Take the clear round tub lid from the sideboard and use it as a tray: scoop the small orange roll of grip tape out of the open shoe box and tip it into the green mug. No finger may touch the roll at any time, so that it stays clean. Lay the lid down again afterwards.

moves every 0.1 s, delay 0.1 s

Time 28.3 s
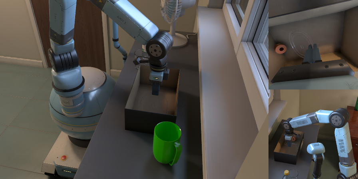C538 R523658441500600500520500598005e435548485

R493516470481500504500
R495518479478500505500
R498517489478500504500
R499515494482500504500
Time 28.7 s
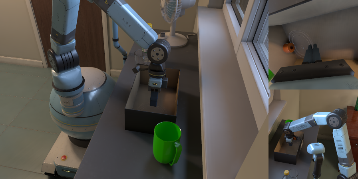C538 R521666431494596472519529594005e440548487

R500508498487500503500
R500500500493500501500
R500490503
R501481505502500500500
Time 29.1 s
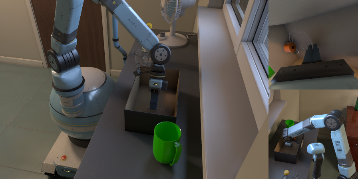C538 R521667431492591460518540590005e443548490

R502476507503500500500
R501477508503500499500
R501483507502500499500
R500490503
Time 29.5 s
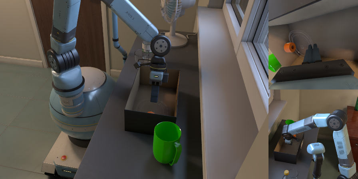C538 R521658434493593464519537591005e438546493

hold
hold
hold
R500492500
R500484500
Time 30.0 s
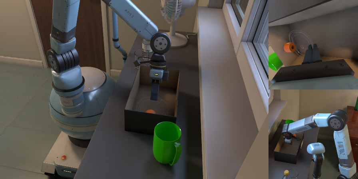C538 R521657434493593464519536591005e438546494

R500474501501500500500
R500468501
R500463500
R500463499501499500500
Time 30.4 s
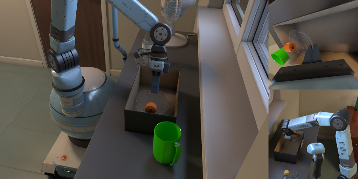C538 R521645434493593465518536592005e434544497

R500463497501496500500
R500467493502492500500
R500478489502488500500
R500489486502486500500
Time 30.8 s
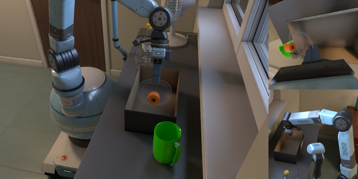C538 R521632431497594467508533594005e429542499

R501496486502486500500
R500497487502488500500
R500497490501491500500
R500498493501494500500
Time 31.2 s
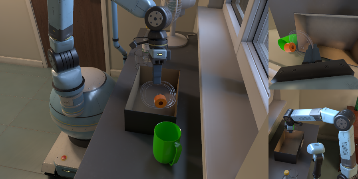C538 R521631425502595470492530595005e428543497

hold
R500499499500499500500
R500498501
hold
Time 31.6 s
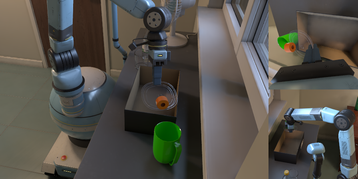C538 R521631424503595470489530595005e428543496

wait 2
R501498495502500500500
R502497489505500500500
R502496482507500500500
R503495478508500501500
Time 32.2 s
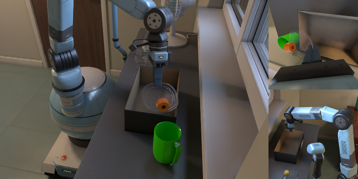C538 R522630420503597476489524596005e430544492

R504495474509500501500
R505495474510500501500
R503492478511500501500
R502490484513500501500
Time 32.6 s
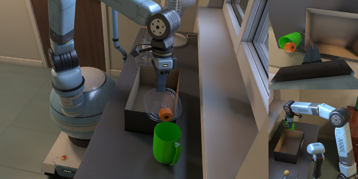C538 R523628410501600491488509599005e434549479

R501489489513500502500
R501488491514500502500
R501488493514500502500
R501488492514500501500
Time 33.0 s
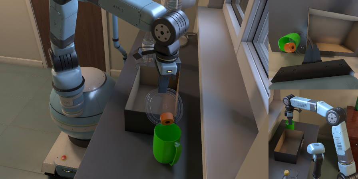C538 R524623405498599511489489599005e438556468

R501489492514500501500
R501490492513500501500
R501493494510500501500
R501495496506500501500
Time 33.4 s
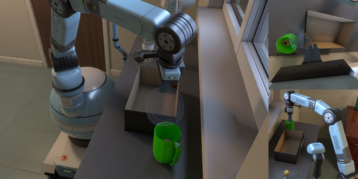C538 R524619402497596529489471595005e442563458

R500497498503500501500
hold
R500498501
hold
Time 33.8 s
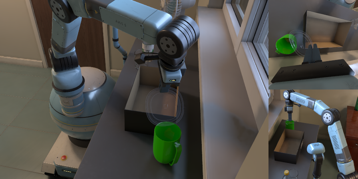C538 R524619401496595532489468594005e443565456

hold
hold
hold
R498494509497499500500
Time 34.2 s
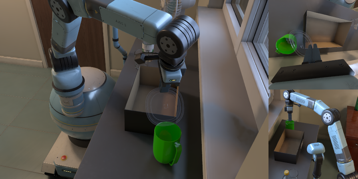C538 R524619401496595532489468594005e443565456

R492491516493498499500
R475492513489492498500
R458499501489485498500
R447503492490481498500
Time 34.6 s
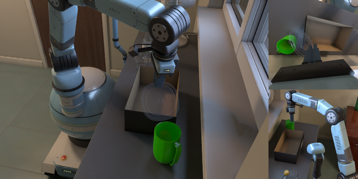C538 R514617405496598519477481595005e434555467

R444506488491480497500
R442508485492479497500
R444509485493479497500
R449515486494481497500
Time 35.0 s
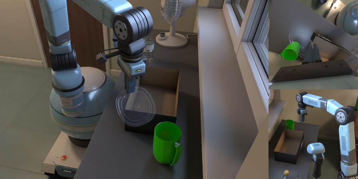C538 R491621399497600506449493586005e419547478

R456523489494484497500
R470534492496488498500
R483541496498493499500
R493545498
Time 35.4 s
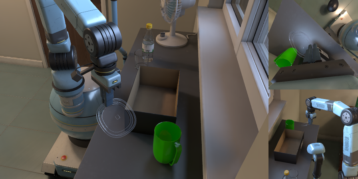C538 R477635395500600500434500575005e414545481

R498545500
R500546501e506506486
R500544501
R501537501
